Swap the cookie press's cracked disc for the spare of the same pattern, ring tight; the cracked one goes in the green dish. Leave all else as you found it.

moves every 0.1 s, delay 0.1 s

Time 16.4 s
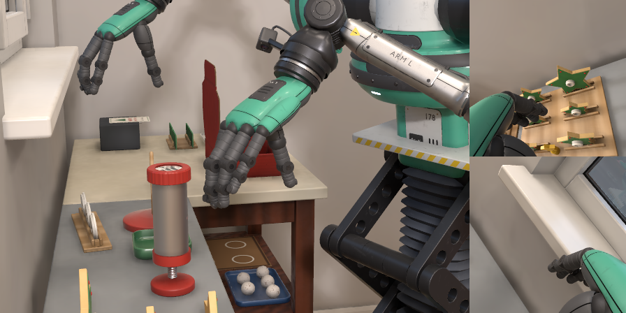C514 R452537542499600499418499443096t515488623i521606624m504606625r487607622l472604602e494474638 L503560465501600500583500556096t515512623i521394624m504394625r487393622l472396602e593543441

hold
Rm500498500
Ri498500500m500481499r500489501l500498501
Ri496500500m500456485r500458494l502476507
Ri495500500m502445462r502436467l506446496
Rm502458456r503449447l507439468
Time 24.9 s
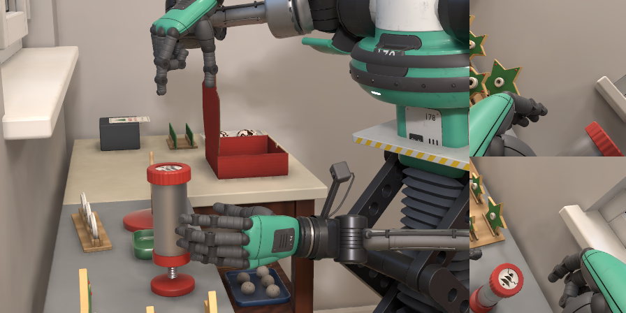C514 R477535523500600500424500435052t515501624i515592626m506544575r490540566l478539560e473517616 L484580501409489539538510592096t515512623i521394624m504394625r487393622l472396602e612574474

R501504481501532501500e490478456 L467500517500500499500e469507518
R501504478501536501500e492467453 L467500515
R501504478500537501500e498463451 L471500513
R501504478500537501500e504458452 L477499511
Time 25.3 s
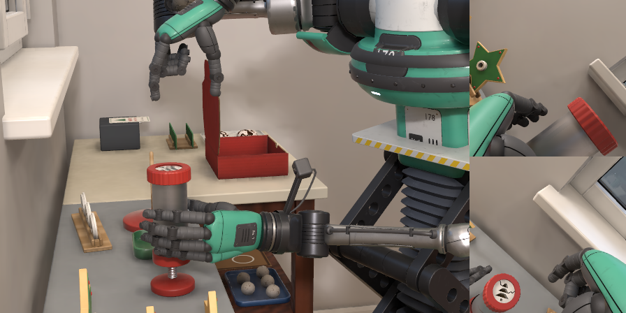C514 R478536515500600500403500475052t515501624i515592626m506544575r490540566l478539560e469509597 L470580508409489539538510592096t515512623i521394624m504394625r487393622l472396602e599577481

R501503479500538501500e510455453 L485499507
R501503479500538501500e516458454 L492500504e490498500
R501503478500538501500e519466454 L497500501
R500503478500537500500e522475457
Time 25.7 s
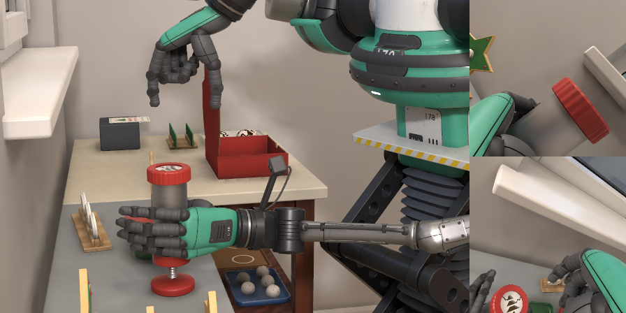C514 R479538506500600500405500531052t515501624i515592626m506544575r490540566l478539560e473491577 L463580511409490539538510592096t515512623i521394624m504394625r487393622l472396602e591576484

R500503480499533500500e521482463 Le500501500
R501502484499527501500e519488471
R501502489500519500500e515493478
R500500493499512500500e511492486
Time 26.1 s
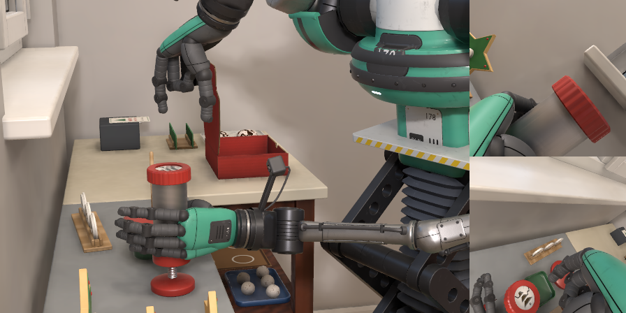C514 R479540497500600501431499573052t515501624i515592626m506544575r490540566l478539560e483483561 L463581511408490539538510592096t515512623i521394624m504394625r487393622l472396602e591576483

R500501497e505496494
R500499500500501500500
R500500500
R500500500
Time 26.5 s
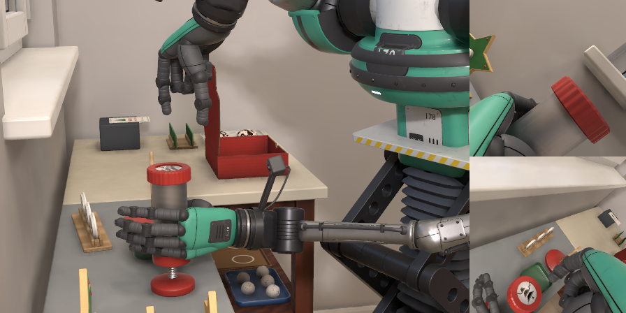C514 R479540495500600501440500580052t515501624i515592626m506544575r490540566l478539560e486481557 L463580511408490539538510592096t515512623i521394624m504394625r487393622l472396602e591576483

Lt501493501m500509500r500507500l500506503
Lt503483502i501505502m500519501r500515502l500514506
Lt503482501m500519500r500515502l500513506
Lt502485500m500514500r500513501l501509504
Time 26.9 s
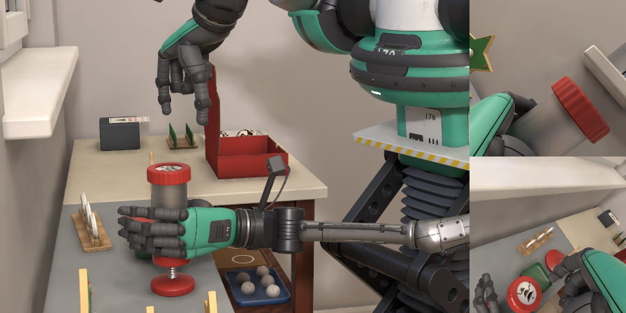C514 R479541495500600501439500580052t515501624i515592626m506544575r490540566l478539560e486481557 L463580511408490539538510592084t517501625i522397625m504407626r488403623l472405607e591576483

Li500503500r500509499
Li500502500r500506498
Li500503501r500504499
Li499507501
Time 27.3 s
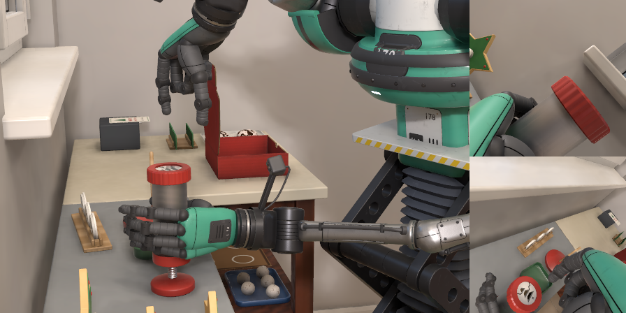C514 R479541495500600501439500580052t515501624i515592626m506544575r490540566l478539560e486481557 L463580511408490539538510592066t518490625i522401626m504416626r488415622l473411609e591576483

Li499505501r500501500
Li500501500
Li500502500
Li500502500
hold
Lt501492500i500501499m500508500r500509500l497497499
Lt503477500i500516500m499510501r498511501l496500500
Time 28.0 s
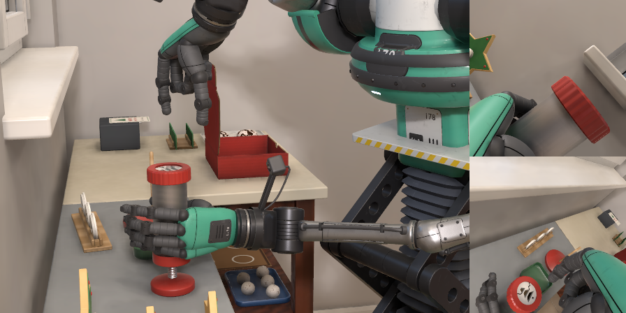C514 R479541495500600501439500580052t515501624i515592626m506544575r490540566l478539560e486481557 L463580511408490539538510592063t518490625i521408627m504416626r488417622l473411609e591576483

Lt503469497i502515501m500517495r499518497l496499500
Lt505461487i502519499m501517494r500517496
Lt499513500i501519498m501517494r501517495l498496498
Lt499507502i501519497m501515492r502516493l498494498
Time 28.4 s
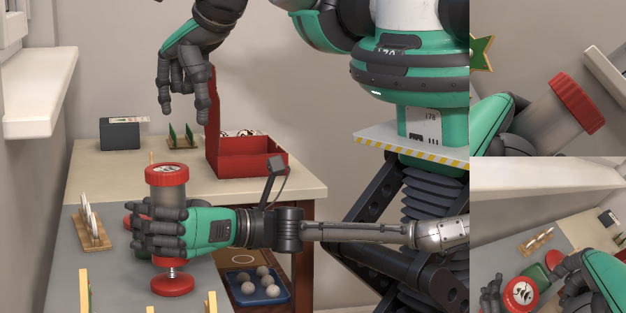C514 R479541495500600500439500580052t515501624i515592626m506544575r490540566l478539560e486481557 L463580511408490539538510592020t522463623i523422627m504434622r487435620l469411609e591576483

Lt500491501i501518496m500515491r502515492l498494498
Lt501483499i499517494m500514490r502514491l499496498
Lt501486499i497517493m500513489r502513490l501503501
Lm500512489r502512489l502507502
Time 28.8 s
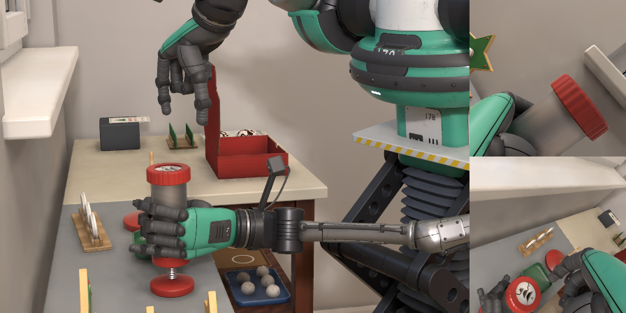C514 R479541495500600501439500580052t515501624i515592626m506544575r490540566l478539560e486481557 L463581511408490539538510592011t521471625i525439624m505453612r489454611l467405607e591576483

Li497513495m501511488r502511489l503509502
Lt501484497i499510497m502510487r501511488
hold
R501500500
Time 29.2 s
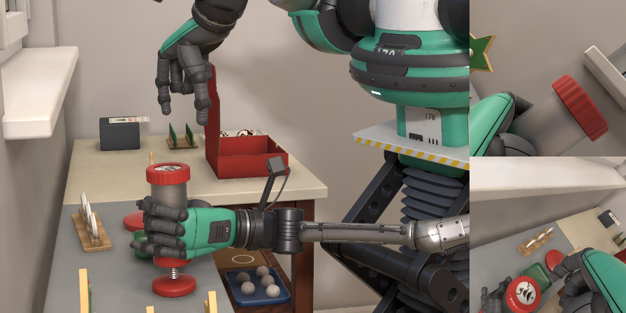C514 R479541495500600501439500580052t515501624i515592626m506544575r490540566l478539560e486481557 L463580511409489539538510592007t521474626i523444622m505461606r490461604l470415610e591576483

R501504500e501498501 L501498500r502510488l501506500
R501508501e502497499 L501496498
R501512501e503496499 L504495492l501506500
R502514502e505493498 L508494486m501506491l501505500
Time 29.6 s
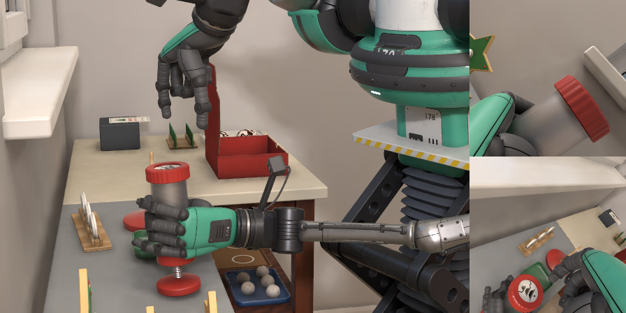C514 R479542495500600500439500580052t515501624i515592626m506544575r490540566l478539560e486480557 L463580511408489539538510592006t522474626i525444622m506462604r490464601l471420610e591576483

R502515502e505494497 L512496479r501507491
R502515501e502500497 L513496475
R501513501 L511497480
R501509501 L507498487
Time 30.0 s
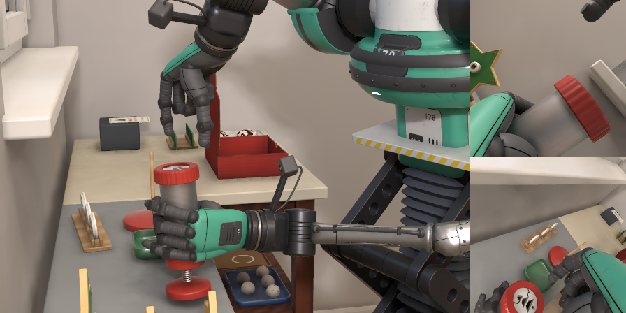C514 R480549496500600501439499580052t515501624i515592626m506544575r490540566l478539560e488479556 L468579502408490539538510592006t522474626i525444622m506462604r490464601l472425610e597575477

L503499494
hold
hold
hold
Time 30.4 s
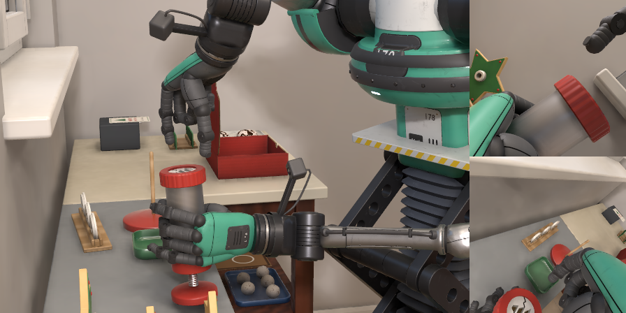C514 R480552496500600501439500580052t515501624i515592626m506544575r490540566l478539560e487480556 L469578499409489539538510592006t522474626i525444622m506462604r490464601l472425610e599574475

R500500500
R500501500t500502500
R499505499t500506501i501495501m500500499r500500499l501500499 L500500501500500501500
R498510497t500501500i501500500r500501500l501500500 L499501501501500502500
R497516496i500500499r500501500 L497502501502500504500
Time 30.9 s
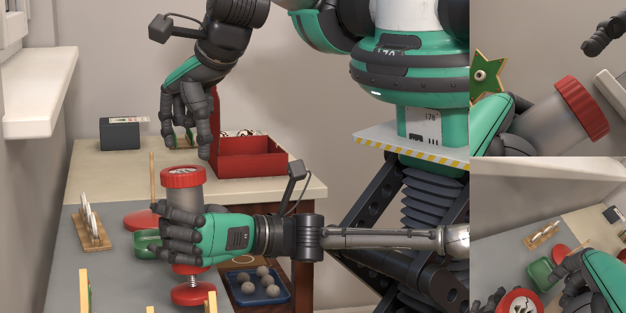C514 R480553496500600501439500580048t515504625i515590626m506544574r490540566l479539559e487481555 L469579499409488539538510592006t522474626i525444622m506462604r490464601l472425610e599574475

R497520495i500502499r500500501 L497502501502500505500
R498520497m500500501 L498502502
R500516499 L499501501501500501500
R501510500r500500499 L500500500
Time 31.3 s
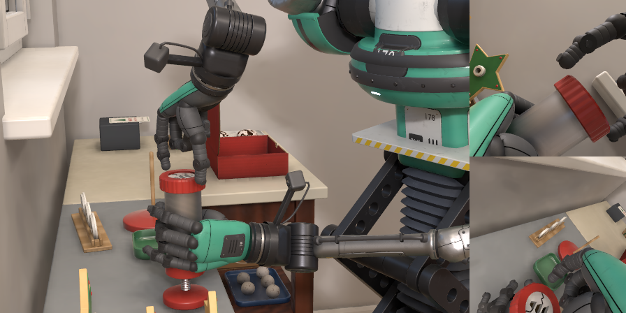C514 R478562494500600501440499580050t515502624i515592625m506544574r490540567l479539560e487485552 L468580500410482539537510592006t522474626i525444622m506462604r490464601l472425610e596575476

R501507500
hold
hold
hold
